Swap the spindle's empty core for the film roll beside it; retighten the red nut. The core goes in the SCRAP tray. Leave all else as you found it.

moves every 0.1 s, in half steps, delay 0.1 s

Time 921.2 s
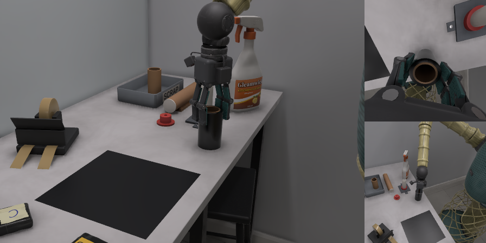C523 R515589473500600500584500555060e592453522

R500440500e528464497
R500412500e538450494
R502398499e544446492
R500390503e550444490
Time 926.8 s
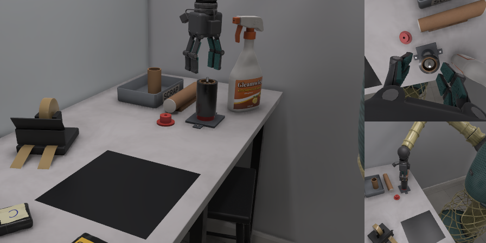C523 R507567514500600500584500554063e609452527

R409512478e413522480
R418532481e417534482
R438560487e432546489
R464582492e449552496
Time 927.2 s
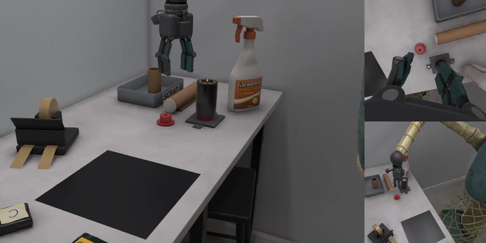C523 R490570510501600500584500554063e595456524

R488596497e463554500
R498596501e475554504
R503582500e484548505
R503560500e487534502
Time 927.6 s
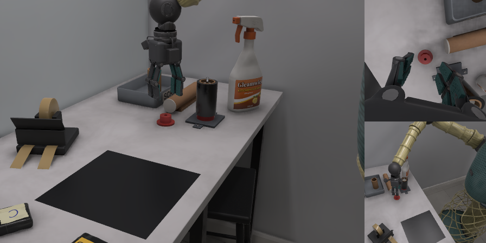C523 R485591509501600500584500554063e585470524

R500534500e493518500
Re498510501
R502502499
hold
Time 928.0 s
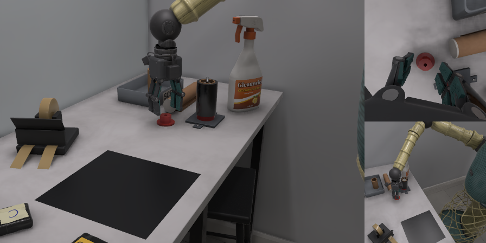C523 R485598509500600500584500554063e583473524

hold
hold
R500516500
R500532500
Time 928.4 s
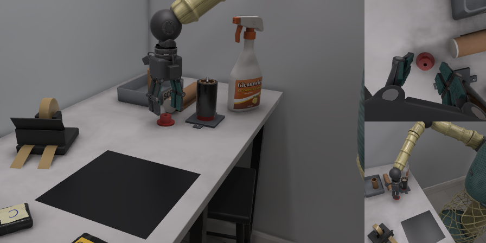C523 R485598509500600500584500554063e584473524

R500536500
R499528498
R499514498
R500504500
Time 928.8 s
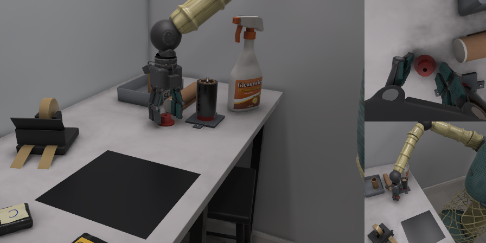C523 R485605509500600500584500554063e581477524

R500500500
R500500500500502500460
R499498498500500500460
R499498498500500500460
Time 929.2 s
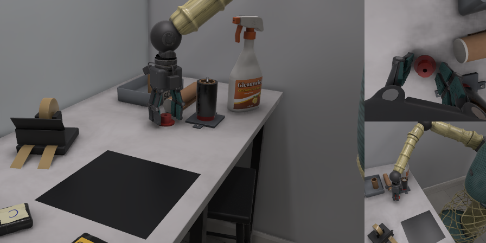C523 R485605509500600500584500554058e581477524

R500500500500500500460
R500500500502500499490
R500500500500500500490
R500500500500500500490
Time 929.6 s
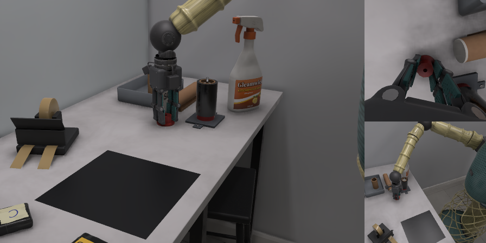C523 R485605509500600500584499554032e581477523

hold
hold
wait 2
R500472500500488500500e511492504
R500440500500474500500e522474506
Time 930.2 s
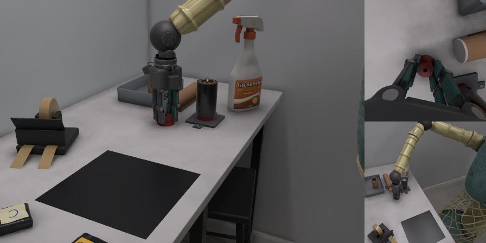C523 R485604509500600500584499555032e582476524

R499412498500464500500e528456504
R500400497500456500500e531454504
R502390499499452498500e535450504
R510394503499452498500e541452504
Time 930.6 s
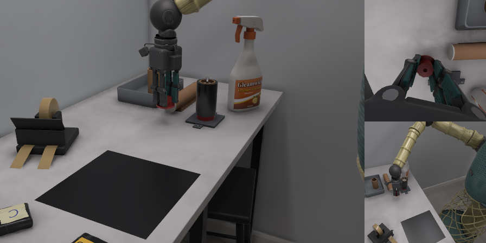C523 R485588509500600501568500574032e587469524

R530404507499454498500e556456511
R554418512498454501500
R580452517498454501500
R597484522499454498500
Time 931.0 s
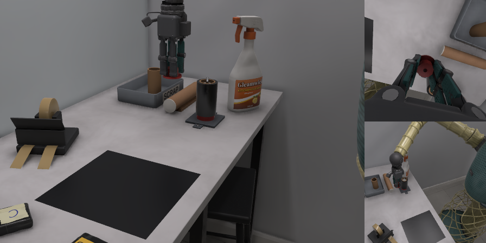C523 R493565511499600501533500594032e605457528

R597502522499456498500e594504525
R584508519499460498500e584512522
R558520511499470498500e554516515
R529526506502480499500e519516508
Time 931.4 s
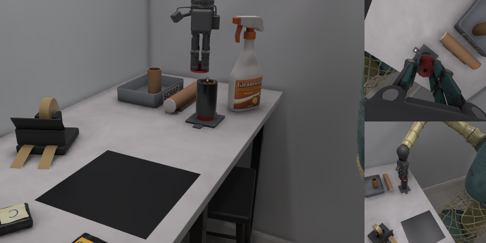C523 R513566515500600500502500600032e622459532

R508522501502490499500e502510503
hold
hold
R500498500500500500500
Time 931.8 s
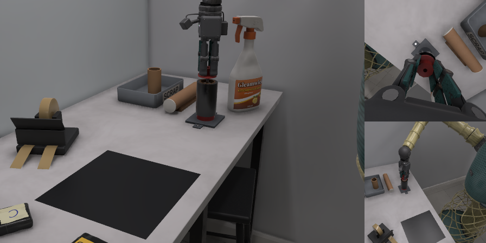C523 R515569515500600500496500600032e622460533

hold
hold
R499502498
R500506500
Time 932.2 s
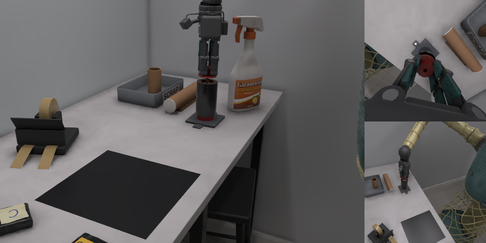C523 R515569516500600500496500600032e622460533

R500508500
R500510500
R499512498
R499512498
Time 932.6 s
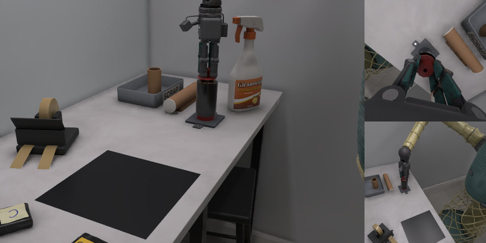C523 R515571516500600500496500600032e621461533

hold
hold
R499502498500544500500e499494498
R499502498500588500500
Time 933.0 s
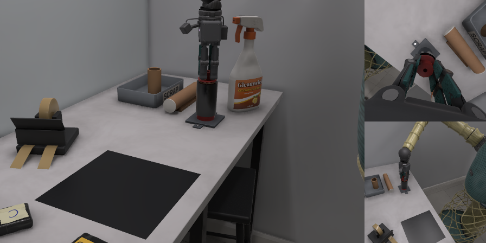C523 R515573516500600500499500600032e621461533

R499502498500604500500e490482493
R499502498500604500500
R499502498500606500500e469448476
R499502498500606500500
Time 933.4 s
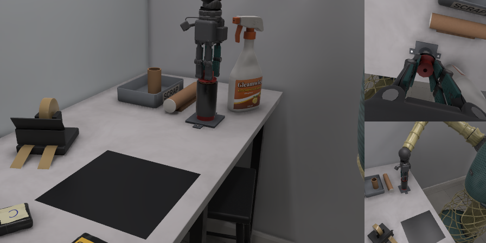C523 R515573516500600500562500579032e619457531

R499502498500606497500
R499502498500606497500
R499502498502608499500e473466478
R499502498500610497500
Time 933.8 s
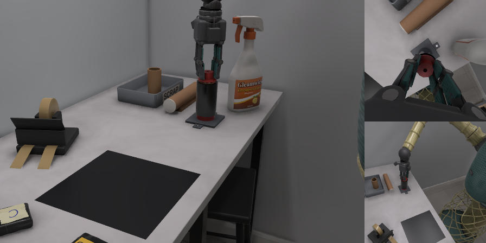C523 R515573516500600500600500501032e612444525

R499502498500610497500
R499502498500610497500e466462471
R499502498500612497500
R499502498500610497500e461462464
